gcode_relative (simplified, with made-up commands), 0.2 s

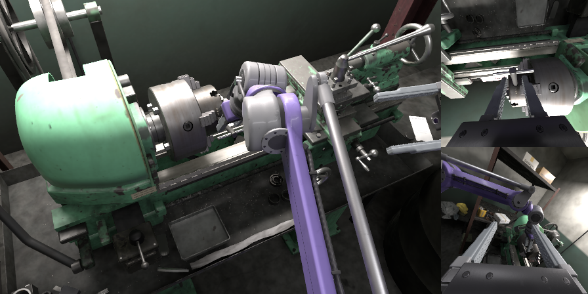R 381 -175 603, 31 95 -7, 88 -25 41, 77. L 637 -20 405, 45 0 -90, 1 100 1, 32. Camera 177 228 992, 55 -27 -79, -42 -91 2

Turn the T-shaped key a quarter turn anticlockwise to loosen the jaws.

T1 G91 G1 X23.0 Y3.5 Z-15.3 A-1.9 B-0.3 C-1.6 S72.0
T2 G91 G1 X-7.7 Y0.1 Z15.1 A4.0 B-2.7 C-3.6 S38.2
